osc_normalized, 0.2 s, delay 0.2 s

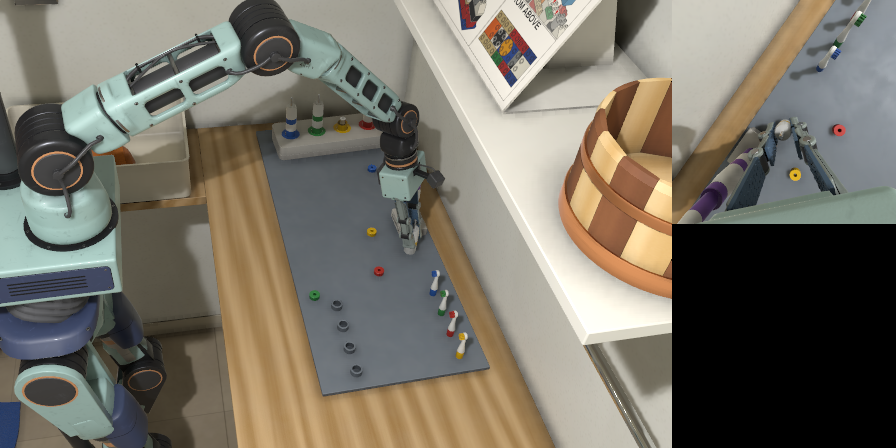R 673 73 57, 20 -16 -97, -64 -77 0, 23. Base. Camera 204 -951 1132, 20 69 -69, 97 -22 6

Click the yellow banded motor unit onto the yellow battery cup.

[-0.013, 0.006, 0.068, 0.000, 0.001, 0.014, 0.86, 0.000, 0.000, 0.000]
